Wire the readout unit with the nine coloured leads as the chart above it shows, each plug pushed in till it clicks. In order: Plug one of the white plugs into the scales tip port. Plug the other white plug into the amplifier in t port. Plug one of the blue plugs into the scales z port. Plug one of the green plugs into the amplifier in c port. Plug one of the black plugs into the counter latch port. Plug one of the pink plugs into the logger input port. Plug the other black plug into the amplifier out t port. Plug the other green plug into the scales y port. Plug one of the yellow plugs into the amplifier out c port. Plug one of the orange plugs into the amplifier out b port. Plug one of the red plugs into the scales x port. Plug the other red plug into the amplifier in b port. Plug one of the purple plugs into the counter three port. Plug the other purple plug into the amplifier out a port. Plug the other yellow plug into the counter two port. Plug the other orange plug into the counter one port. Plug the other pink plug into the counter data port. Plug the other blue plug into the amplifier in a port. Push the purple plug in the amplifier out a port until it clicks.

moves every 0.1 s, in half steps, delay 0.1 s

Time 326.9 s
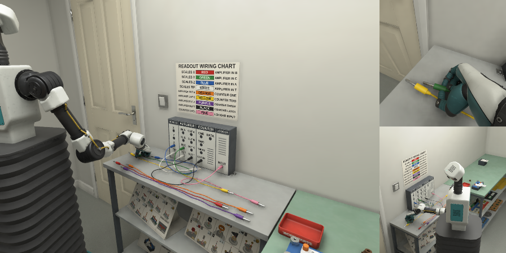C515 R414649598459588524555502583003t518533607i519559608m506544574r490540566l478539559e385596494

Rt501509496i502491496
Rt501509496m500500497r500500497
Rm500500497r500500497l501500498
R498494500i501492496m500500497l501500498
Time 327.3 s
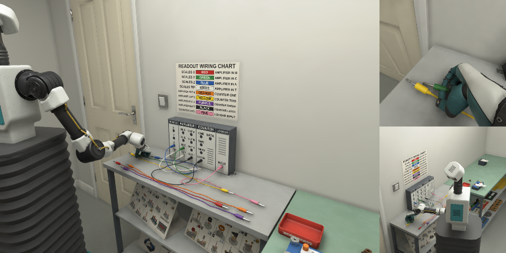C515 R414649597459588524555503583002t518534606i519557607m506544571r490540563l479539557e385596494

R500482500m500500497r500500497l500500498
R506464496500504500500m500500497r500500497l500500498
R517444487500512500500t500505498i500494498m500500497l500500498
R531428476500520500500t500504499i500496499m500500497r500501498l500501498
